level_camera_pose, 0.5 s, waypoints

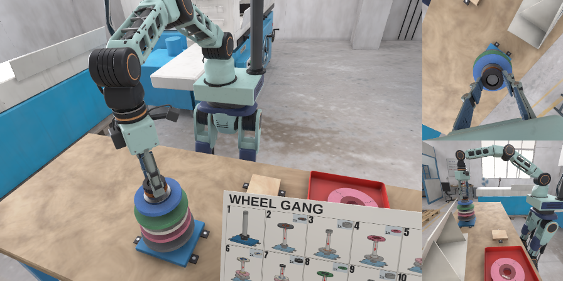R -180 420 430, 0 100 0, 50 0 -87, 53. Base. Camera 662, -6 59 81, 100 9 0
R455605357500600500550500413053 B500500500

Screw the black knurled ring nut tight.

R455605357499600500440499420048
